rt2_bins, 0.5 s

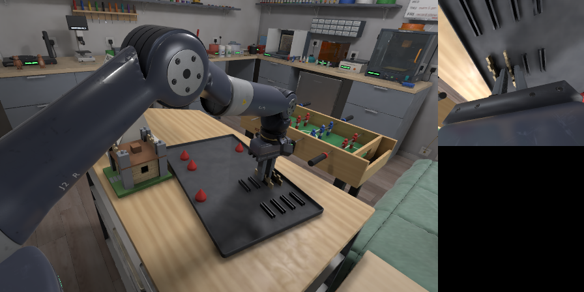R 702 58 27, 0 0 -100, -98 18 0, 17. Base. Camera 238 -267 429, 56 66 -50, 78 -62 6

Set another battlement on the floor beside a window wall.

0 128 128 128 127 127 128 254 128 128 128
